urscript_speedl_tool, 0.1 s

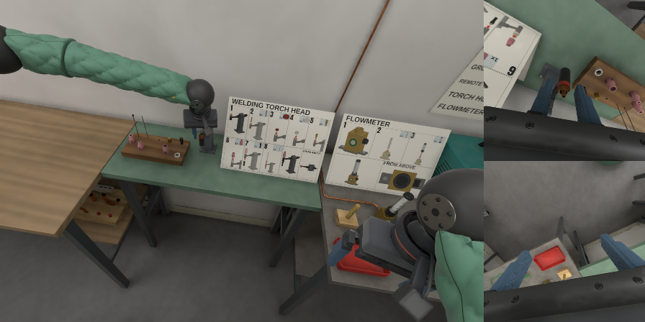R 254 392 121, 0 100 0, -92 0 38, 110. L -98 575 652, -4 97 24, -99 0 -16, 34. Base. Camera 1604, 7 73 68, 100 -10 0

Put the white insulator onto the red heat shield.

speedl(in_tool([0.000, 0.000, 0.000, 0.00, 0.00, 0.00]), a=5) # right
rq_move(0) # right
speedl(in_tool([-0.018, -0.004, -0.061, 0.00, 0.00, 0.00]), a=5) # left
rq_move(177) # left
set_base([0.000, 0.000, 0.00])
